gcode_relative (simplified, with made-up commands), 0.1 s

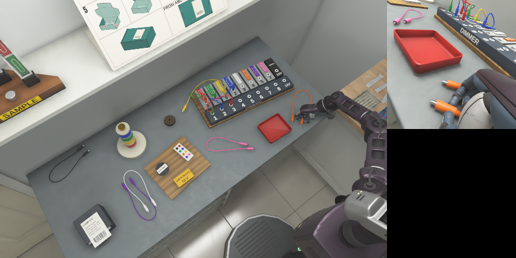R 445 -416 -2, -18 33 -93, 88 48 0, 2, tips 15 28 89, 15 47 92, 5 37 57, -8 34 51, -17 33 46. Base. Camera 229 361 1261, 35 -23 -91, -58 -82 -2

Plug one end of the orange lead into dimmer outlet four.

G91 G1 X0.1 Y-0.1 Z2.8 A0.0 B0.0 C0.0 S0.0
